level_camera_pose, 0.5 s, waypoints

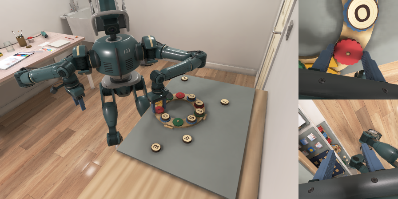R -398 605 755, 0 100 0, -71 0 70, 54. L 7 714 824, 0 100 -1, -87 0 -49, 57. Base. Camera 760, -4 62 79, 100 7 0
R400651439500600500429500570054 L502679456500600499413500451057 B500500500

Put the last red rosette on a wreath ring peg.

R400651439501600500430501571054 L502680456501600499414500450067
